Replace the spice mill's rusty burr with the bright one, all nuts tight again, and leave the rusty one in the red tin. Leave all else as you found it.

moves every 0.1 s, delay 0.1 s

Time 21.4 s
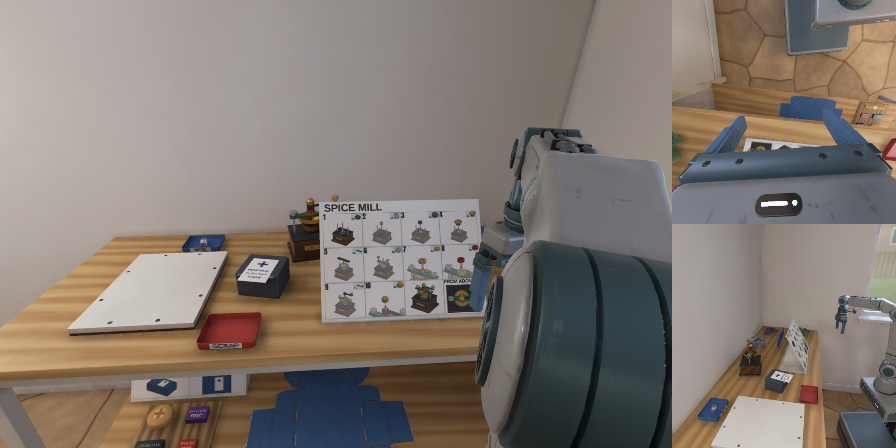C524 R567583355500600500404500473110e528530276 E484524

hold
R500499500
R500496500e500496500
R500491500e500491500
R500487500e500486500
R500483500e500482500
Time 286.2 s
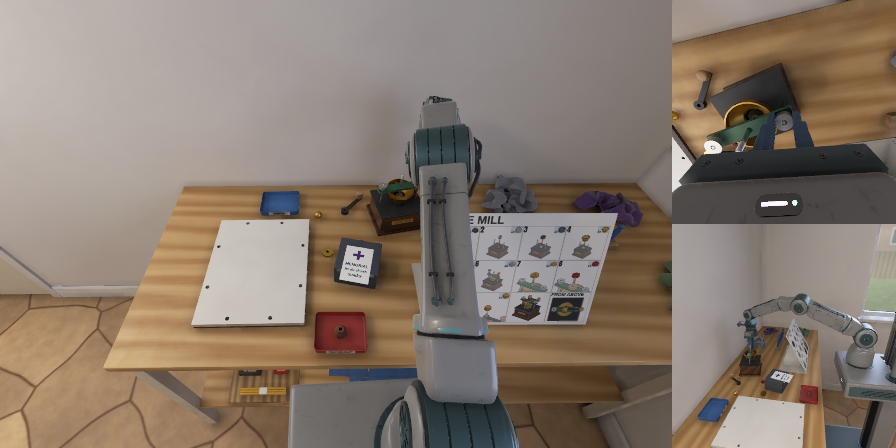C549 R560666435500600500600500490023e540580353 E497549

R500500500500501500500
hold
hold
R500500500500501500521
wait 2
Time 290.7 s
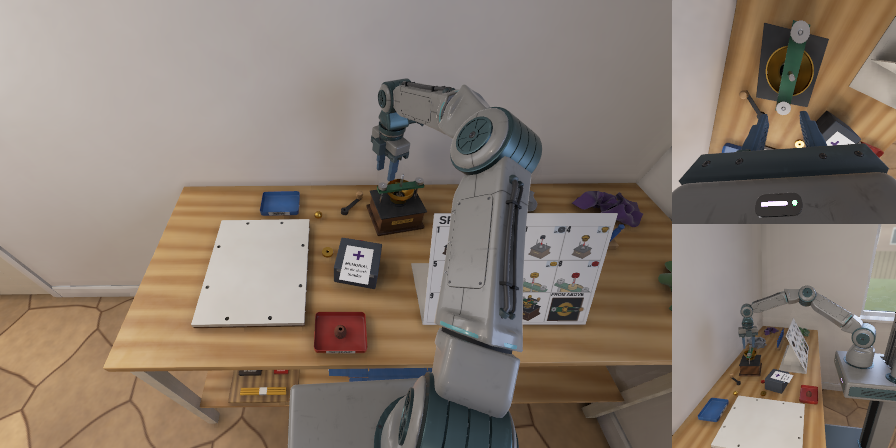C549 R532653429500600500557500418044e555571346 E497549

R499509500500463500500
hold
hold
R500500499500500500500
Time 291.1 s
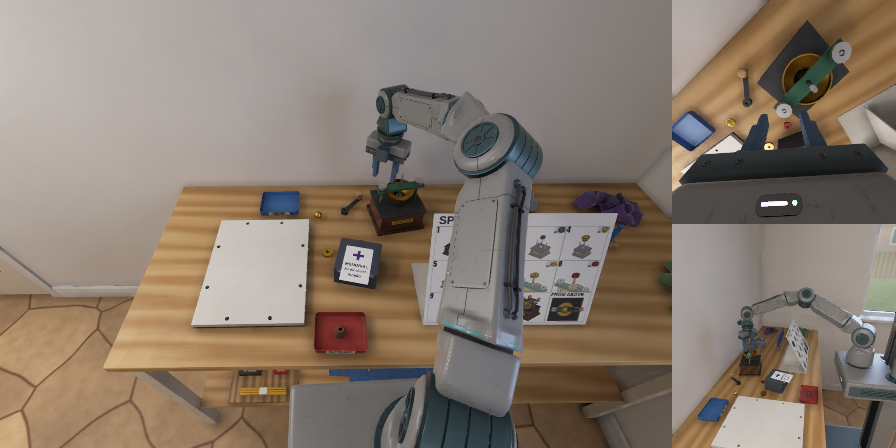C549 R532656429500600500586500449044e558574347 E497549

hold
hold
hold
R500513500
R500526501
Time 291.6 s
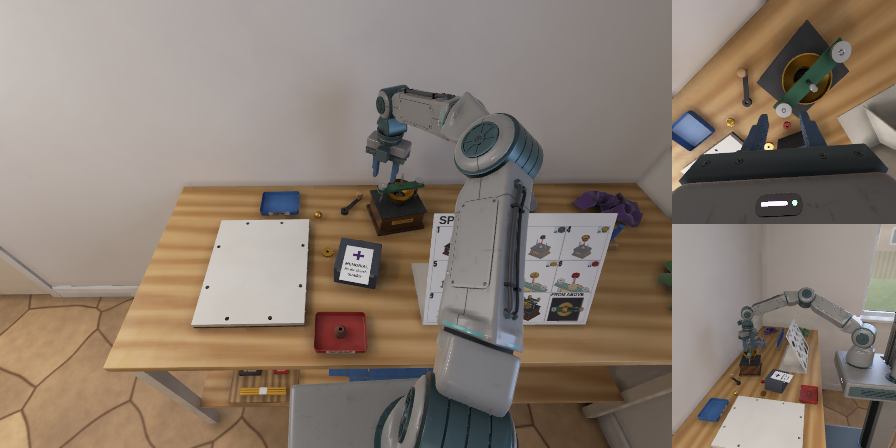C549 R532656429500600500586500449044e558574347 E497549

R500528501
R500517501
R500508499
hold
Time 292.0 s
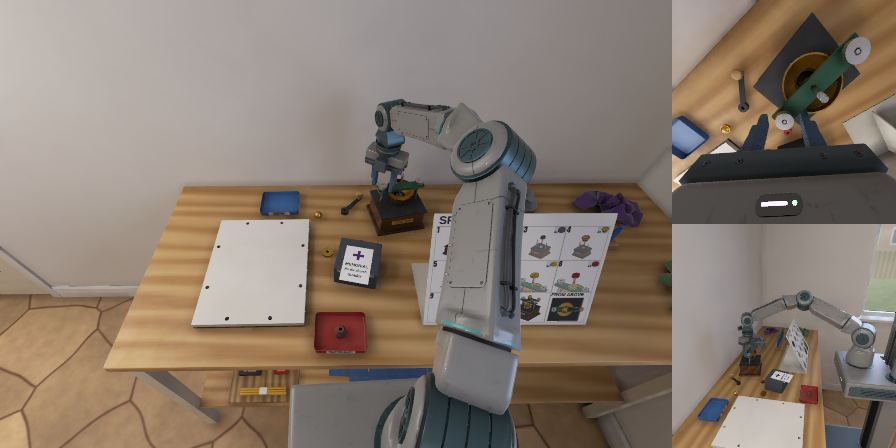C549 R532666429500600500586500449044e558578349 E497549

hold
hold
R500499500500500501460
R500499500500500501460
R500500500500500500460
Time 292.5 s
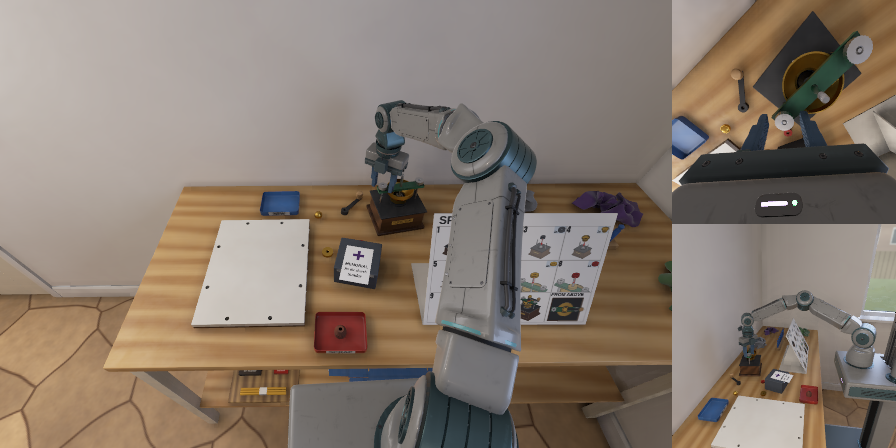C549 R532666429500600500586500449044e558579349 E497549

R500500500
hold
hold
R500500500500500500461
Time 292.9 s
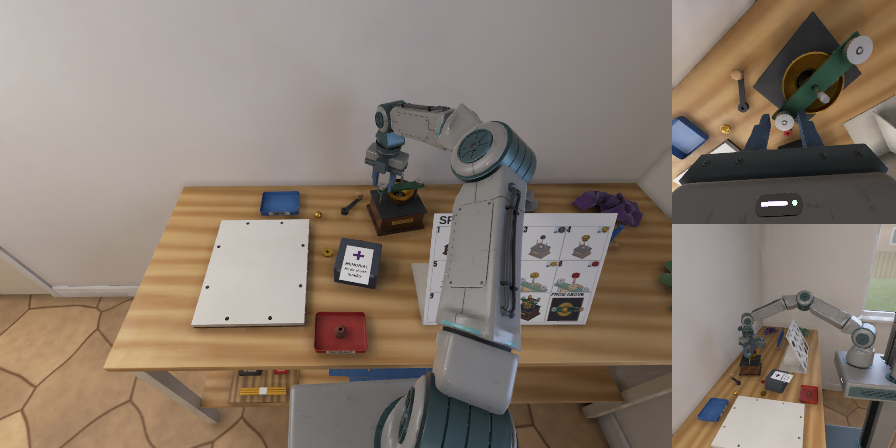C549 R532666429500600500586500449025e558579349 E497549

hold
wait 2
R500500500500516500500e500499499
R500500500500530500500
R500500500500526500500
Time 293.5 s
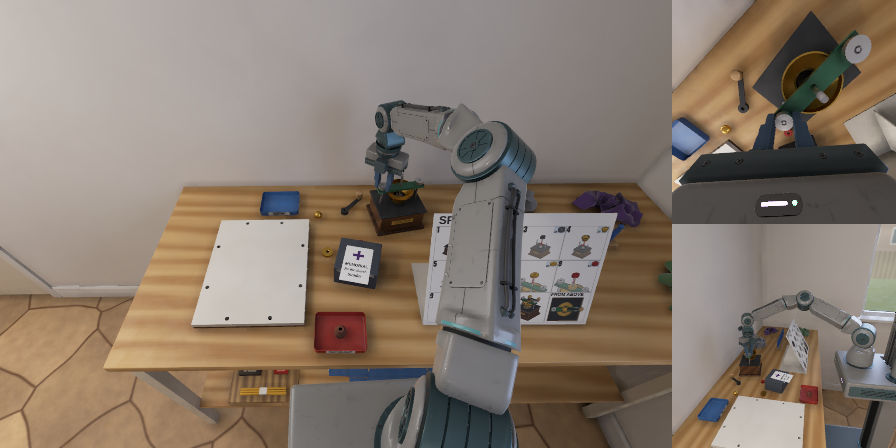C549 R532666429500600500582500443023e558579349 E497549

hold
hold
hold
R500500500500502500520
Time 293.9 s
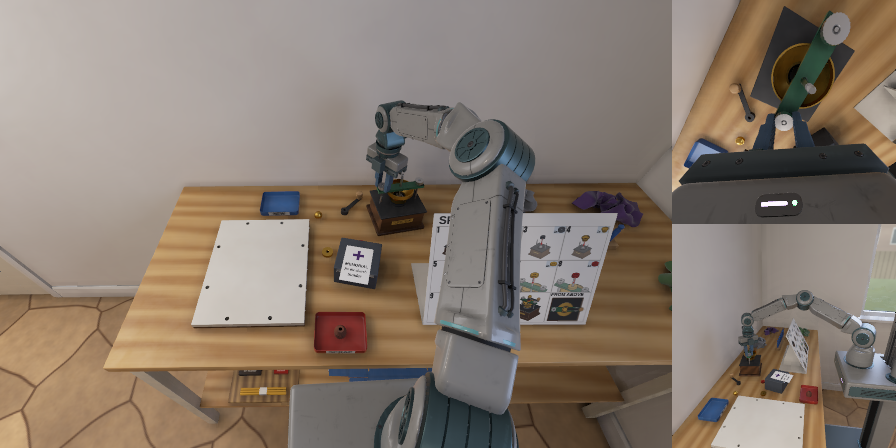C549 R532666429500600500568500427023e557578349 E497549

hold
hold
hold
hold
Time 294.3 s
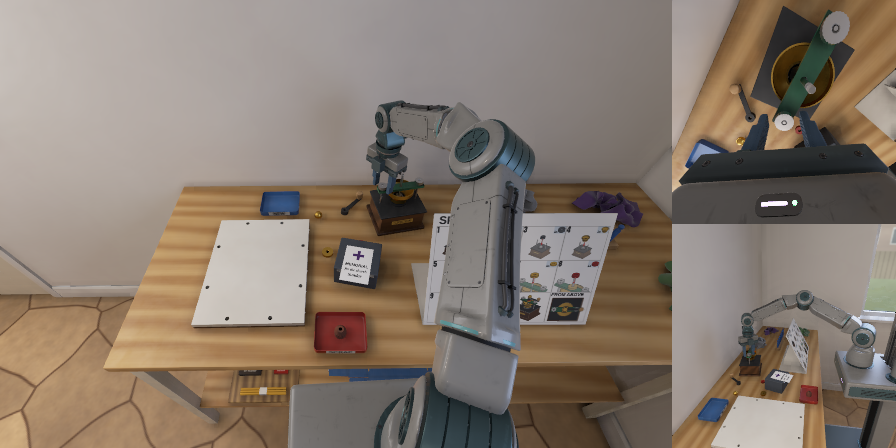C549 R532666429500600500567500426043e557578349 E497549

hold
R500473500
R503449500500502500500
R520448504501509500500
R540471507500518500500
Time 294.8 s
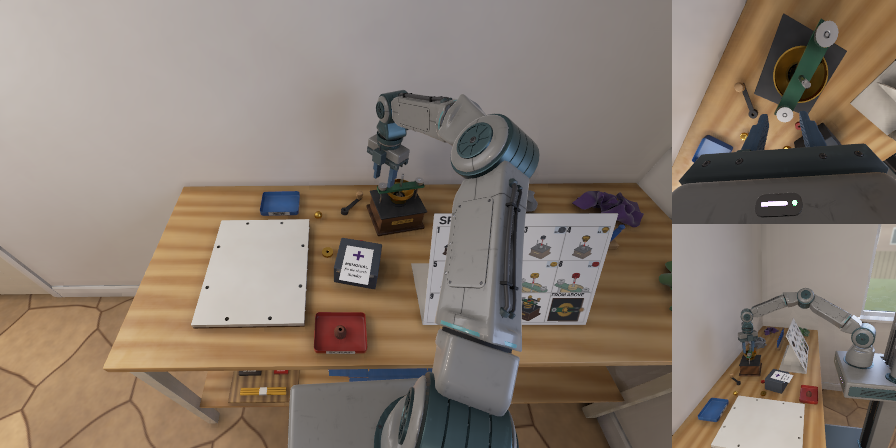C549 R532656429500600500567500425043e557573347 E497549

R555493512499523501500
R557505513500523501500
R547517510500521500500
R534523507500517500500
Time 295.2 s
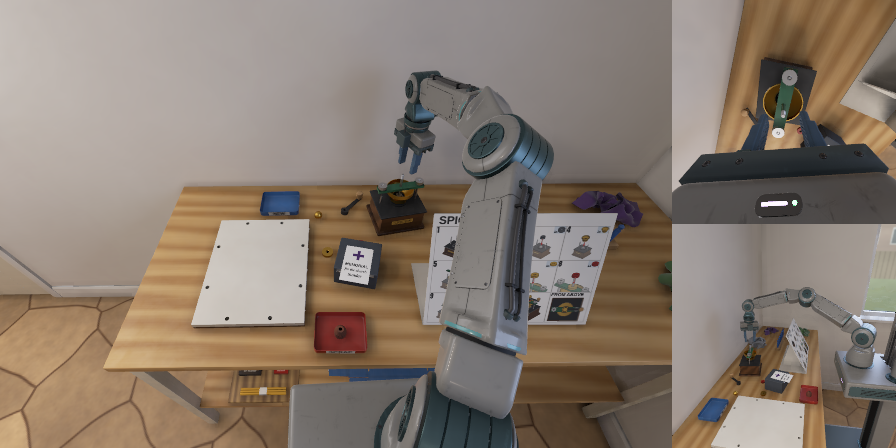C549 R551650433499600500543500410043e561575346 E497549

R518518504500511500500
hold
R500500500
hold
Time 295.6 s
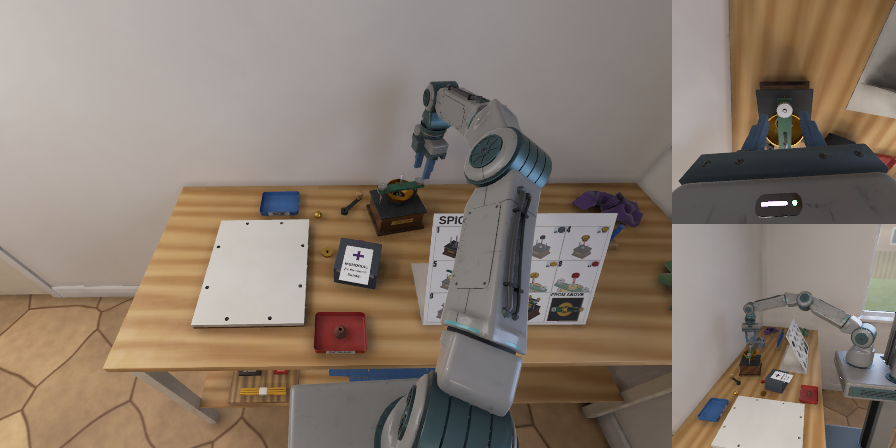C549 R560656435499600500527500404043e564580348 E497549

hold
hold
R500513499e504507502
R501526500e505512503
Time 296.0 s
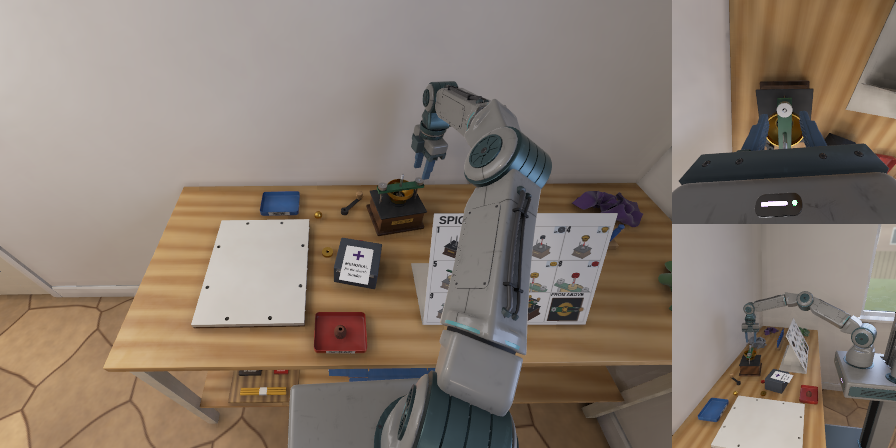C549 R560656435500600500528500404043e564580348 E497549

R501528500e504513504
R500517501
R499508499
hold
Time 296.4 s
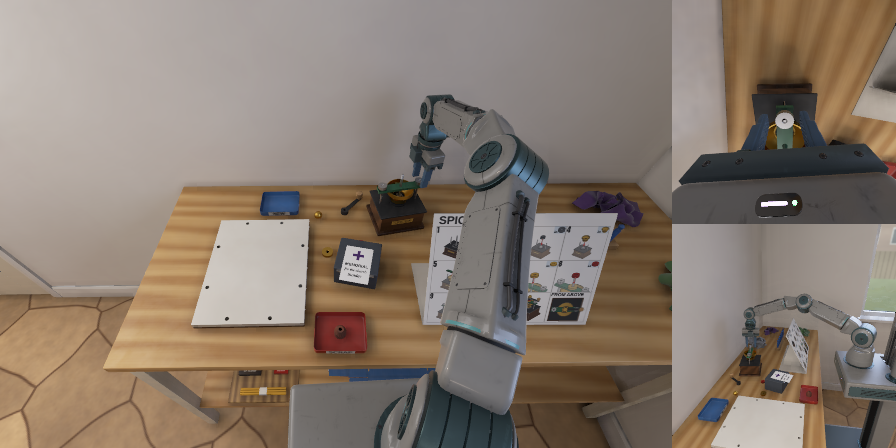C549 R560665435499600500528500404043e565584349 E497549

hold
hold
R500499500500500499460
R500500500500500499460
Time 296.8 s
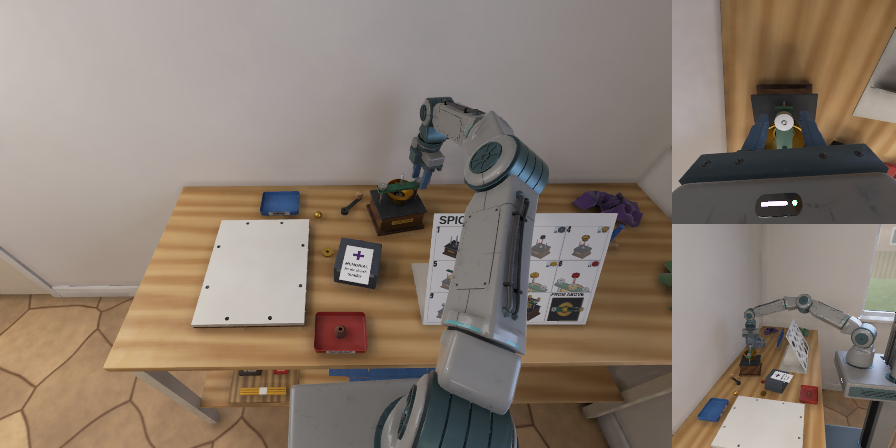C549 R560666435500600500528500404043e565585349 E497549

R500500500500500500462
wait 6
R500501500
hold
hold
R500501500500515500500
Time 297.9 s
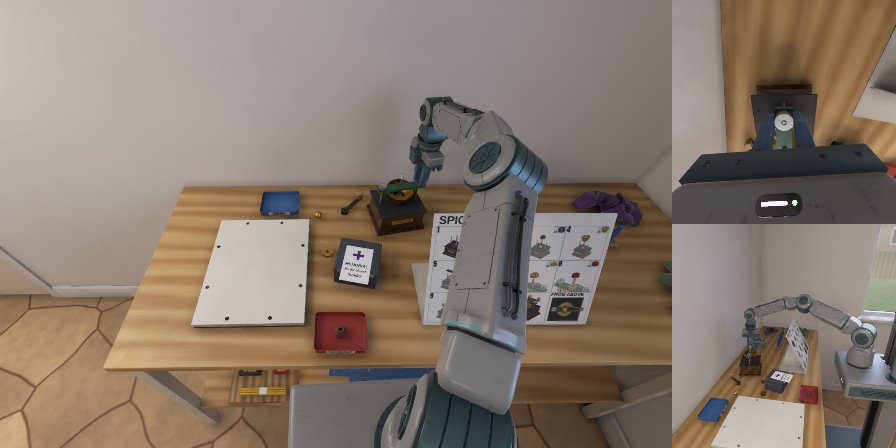C549 R561666435500600500528500404024e565585349 E497549

R500501500500528500500
R500501500500524500500
R500501500500511500500
hold
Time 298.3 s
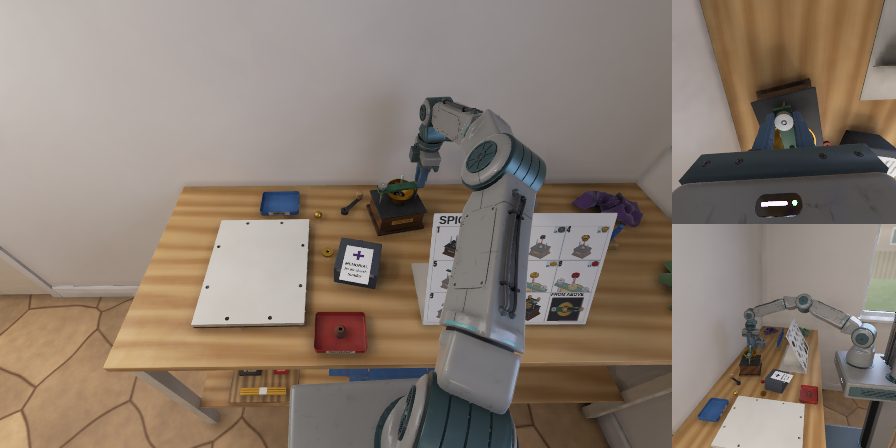C549 R561666435500600500503500400024e564584350 E497549

hold
R500501500500514500500
R500501500500526500500
R500501500500522500500
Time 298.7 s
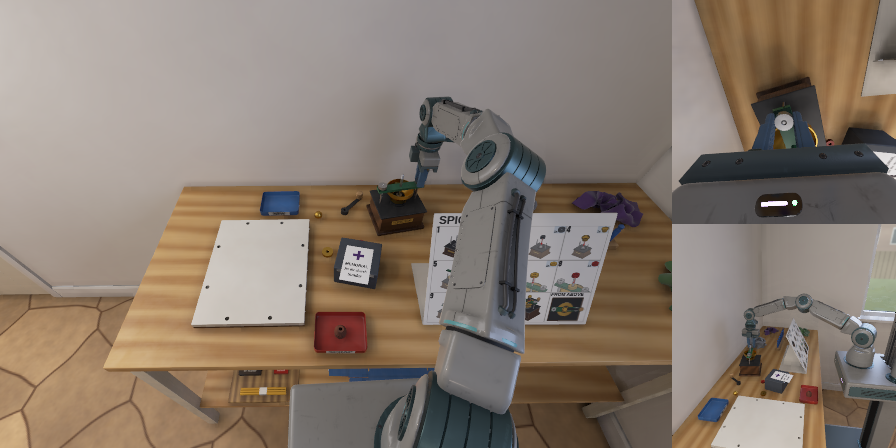C549 R561666435500600500495500400024e564584350 E497549

R500501500500510500500
hold
hold
R500501500500514500500
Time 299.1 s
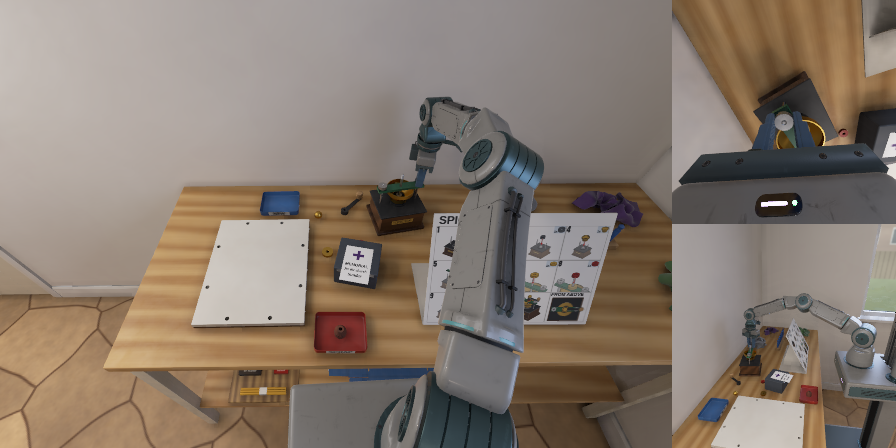C549 R561666435500600500476500403024e563583350 E497549

R500501500500526500500
R500501500500522500500
hold
hold
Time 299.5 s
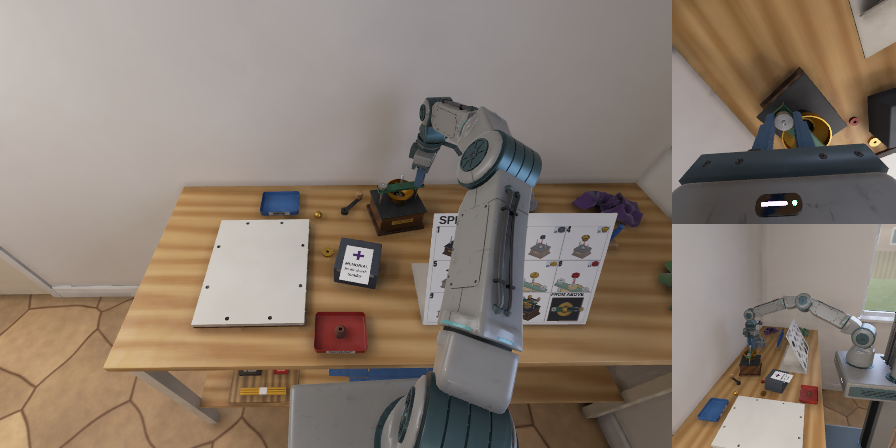C549 R561666435500600500455500411024e562582350 E497549

R500501500500501500500
hold
R500501500500510500500
R500501500500525500500
R500501500500529500500
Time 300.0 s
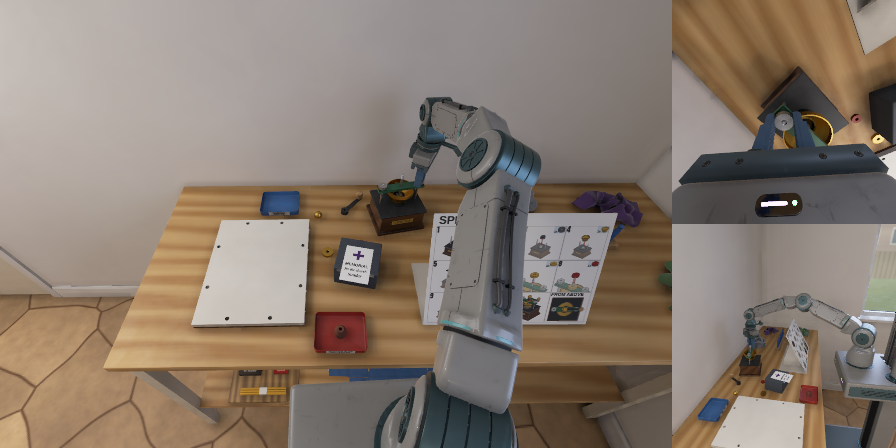C549 R560666435500600500450500414024e561582350 E497549

R500501500500518500500
hold
hold
R500501500500506500500
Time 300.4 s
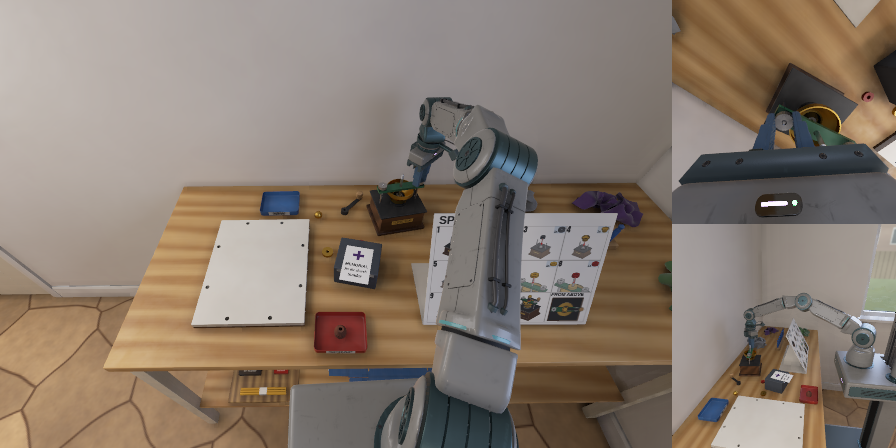C549 R560666435500600500429500430023e560582350 E497549

R500501500500511500500
R500501500500509500500
hold
R500501500500502500500
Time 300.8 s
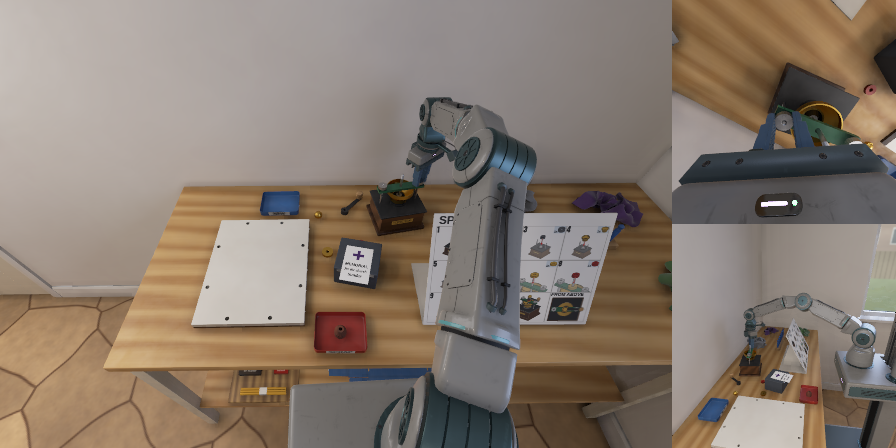C549 R560666435500600500422500437023e560581350 E497549

hold
hold
R500501500500505500500
R500501500500509500500
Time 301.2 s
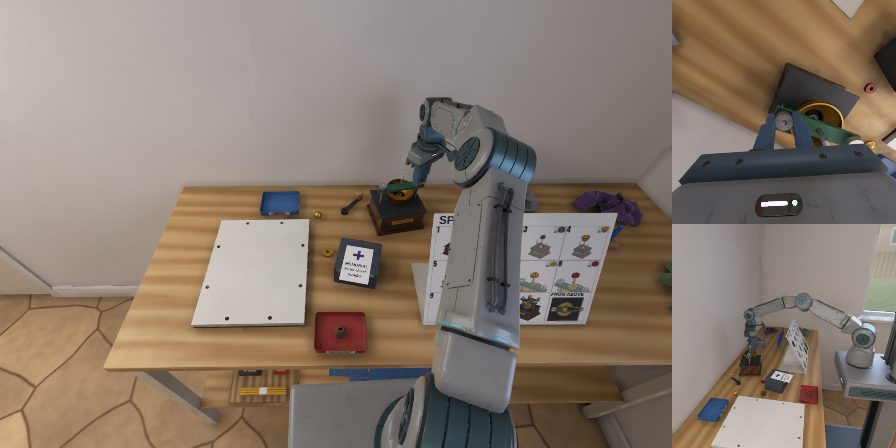C549 R560666435500600500422500438023e559581350 E497549

R500501500500508500500
hold
hold
R500501500500501500521
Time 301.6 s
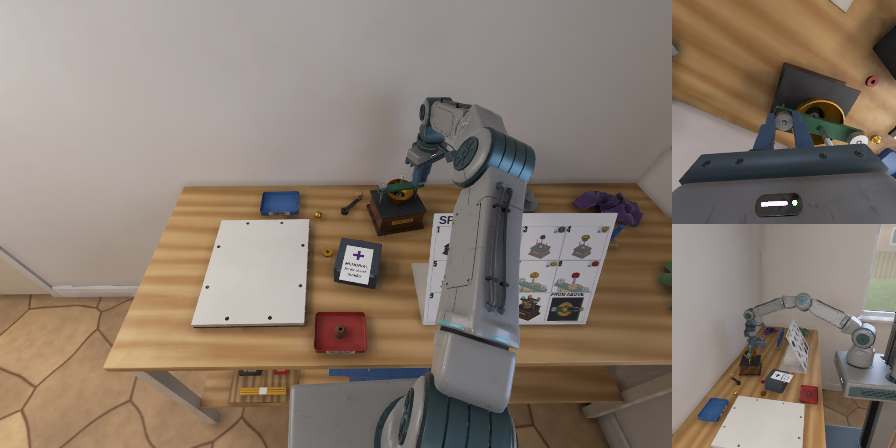C549 R560666435500600500417500444023e559581350 E497549

hold
R500500500
hold
hold
